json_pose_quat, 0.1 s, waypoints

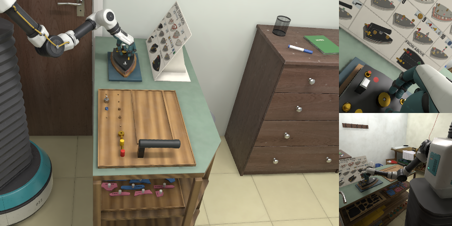R 521 -467 72, 0 0 -100, 55 -83 0, 25, tips 15 27 124, 23 67 126, 6 66 125, -10 40 66, -21 39 60. Base. Camera -881 -1300 979, 74 28 -61, 45 -88 13
{"arm": {"position": [0.521, -0.467, 0.072], "rotation": [0.002, -0.957, -0.290, -0.001], "gripper": 0.025, "thumb": [0.015, 0.027, 0.124], "index": [0.023, 0.067, 0.126], "middle": [0.006, 0.066, 0.125], "ring": [-0.010, 0.040, 0.066], "little": [-0.021, 0.039, 0.060]}, "base": [0.000, 0.000, 0.000]}

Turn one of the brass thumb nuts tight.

{"arm": {"position": [0.550, -0.455, 0.072], "rotation": [0.000, -0.955, -0.295, 0.001], "thumb": [0.016, 0.027, 0.124], "index": [0.024, 0.067, 0.126], "middle": [0.007, 0.067, 0.125]}}
